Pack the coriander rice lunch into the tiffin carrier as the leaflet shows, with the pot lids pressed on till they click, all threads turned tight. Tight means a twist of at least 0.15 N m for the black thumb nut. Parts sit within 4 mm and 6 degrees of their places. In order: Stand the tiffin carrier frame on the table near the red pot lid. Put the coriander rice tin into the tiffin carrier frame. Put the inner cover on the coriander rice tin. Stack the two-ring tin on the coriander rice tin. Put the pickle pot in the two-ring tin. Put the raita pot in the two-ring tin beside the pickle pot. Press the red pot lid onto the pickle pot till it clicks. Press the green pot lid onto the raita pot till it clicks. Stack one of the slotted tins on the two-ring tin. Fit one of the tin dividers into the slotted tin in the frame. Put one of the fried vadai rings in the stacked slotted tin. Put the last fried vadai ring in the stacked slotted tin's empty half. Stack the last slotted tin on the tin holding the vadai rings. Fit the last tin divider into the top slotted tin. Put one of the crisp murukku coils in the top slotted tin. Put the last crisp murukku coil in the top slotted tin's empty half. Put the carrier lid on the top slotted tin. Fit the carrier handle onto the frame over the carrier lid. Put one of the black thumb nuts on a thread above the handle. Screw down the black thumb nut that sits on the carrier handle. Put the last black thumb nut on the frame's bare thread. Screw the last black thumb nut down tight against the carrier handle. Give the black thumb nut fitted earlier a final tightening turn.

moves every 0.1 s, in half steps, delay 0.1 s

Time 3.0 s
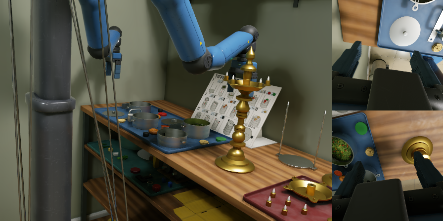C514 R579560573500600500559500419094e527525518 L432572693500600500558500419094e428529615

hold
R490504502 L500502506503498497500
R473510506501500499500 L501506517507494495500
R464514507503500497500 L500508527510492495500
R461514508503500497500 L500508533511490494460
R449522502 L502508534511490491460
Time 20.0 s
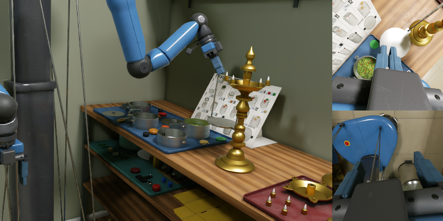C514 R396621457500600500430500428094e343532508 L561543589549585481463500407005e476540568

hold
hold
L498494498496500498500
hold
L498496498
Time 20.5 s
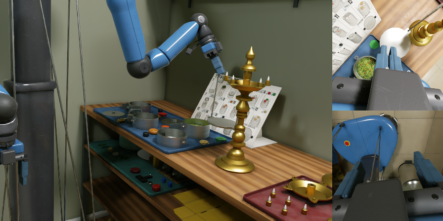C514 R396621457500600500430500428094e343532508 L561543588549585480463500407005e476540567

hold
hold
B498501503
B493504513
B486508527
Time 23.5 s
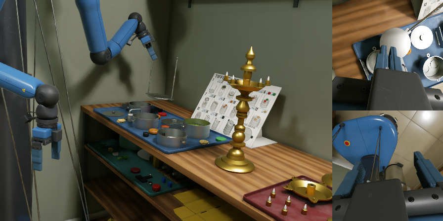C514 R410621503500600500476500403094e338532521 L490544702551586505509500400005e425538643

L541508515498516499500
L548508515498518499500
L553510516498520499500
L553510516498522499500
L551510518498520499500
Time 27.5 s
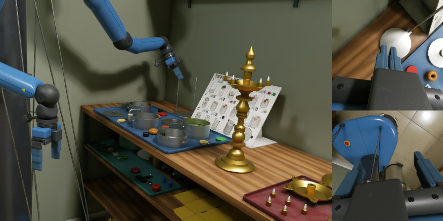C514 R409621503500600500476500403094e338532521 L527571717554583485472501404011e446520663

hold
hold
hold
L490494503
L478486506
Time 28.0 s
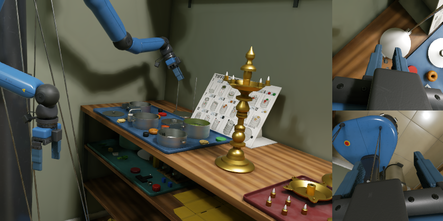C514 R410621503500600500476500403094e338532521 L527571717553583485472500404022e446521663

L464478508499498502500
L456474510498496503500
L460480503498488506500
L474492491496480509500
L486500482495474514500
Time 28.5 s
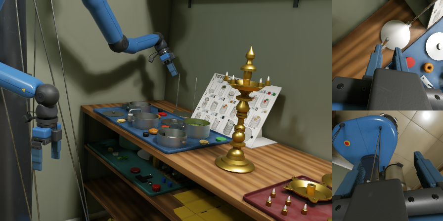C514 R409621503500600500476500403094e338532521 L518566718552585487478498402022e442524661

L492502477497470515500
L497500473497468515500
L501500468495466514500
L505500469498466513500
L511502468499466512500
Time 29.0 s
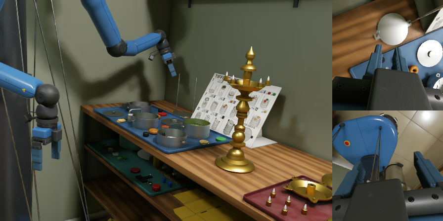C514 R410621503500600500476500403094e338532521 L517566710541591499512494401022e441530652

L515500466499466512500
L517500463499466512500
L519498464500468510500
L518498469500472507500
L516500472501474506500
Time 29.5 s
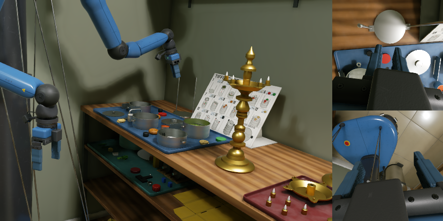C514 R410621503500600500476500403094e338532521 L521566701531595510543496410022e444531645

L516500472501474506500
L515498476502478504500
L514498481502482504500
L508500486500488503500
hold
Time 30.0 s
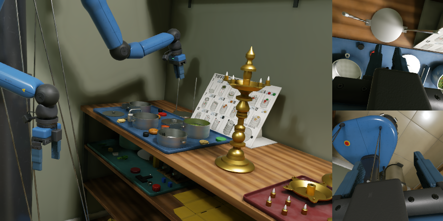C514 R410621503500600500476500403094e338532521 L525566695524596517559499419022e447531641

L501500498500498500500
hold
hold
L499504484499502502500
L498510469498502503500
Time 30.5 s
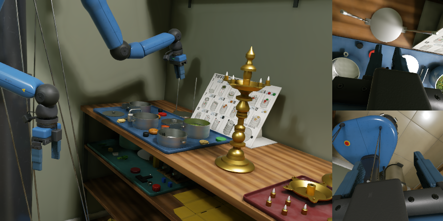C514 R409621503500600500476500403094e338532521 L525567694524596517559499420022e447531641

L498512462498502503500
L500514456498502503500
L499522440498502506500
L498528422496502509500
L499530410494502508500
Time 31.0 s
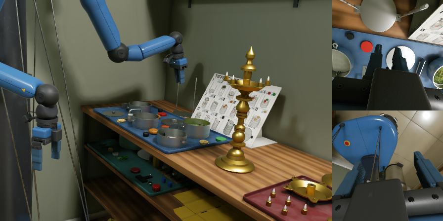C514 R409621503500600500476500403094e338532521 L525572679519597514558500419022e445534634

L498532404494504508500
L499532403493504510500
L498532404493504510500
L498532404494504508500
L497534403494504508500
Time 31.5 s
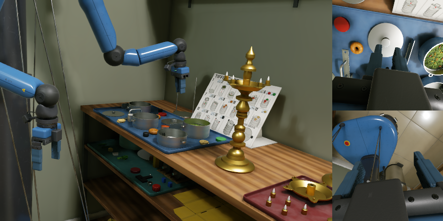C514 R410621503500600500476500403094e338532521 L524581652511599508555501417022e442537625

L498534404493504510500
L498532404493504510500
L499530410494504508500
L499528417494502508500
L498522434494502505500
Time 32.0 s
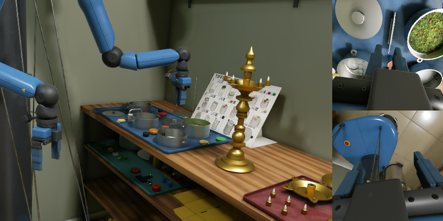C514 R410621503500600500476500403094e338532521 L524590627503600503553501415022e443538618

L499514454495502504500
L499512464
L500510470498502503500
L499506482
hold
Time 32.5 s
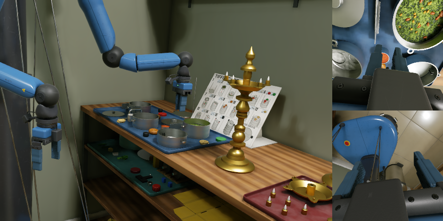C514 R409621503500600500476500403094e338532521 L523593618500600500551501414022e444537615

hold
hold
L500500500
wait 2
L499500502
L498500503
hold
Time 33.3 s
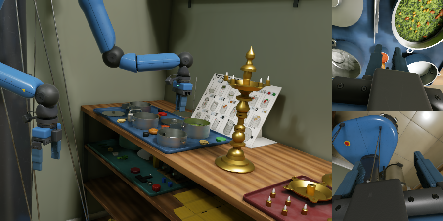C514 R410621503500600500476500403094e338532521 L523593618500600500551500414022e444537615

hold
hold
L517510510
L535520520
L545526526
L545530526
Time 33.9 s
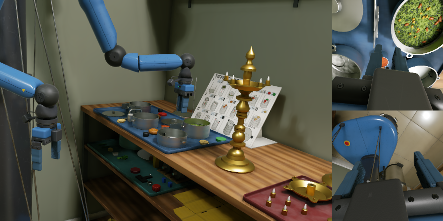C514 R409621503500600500476500403094e338532521 L528596621499600500551500414022e450534617

L539534521500500497500
L528536516
L514538508
L502534501
L498520499
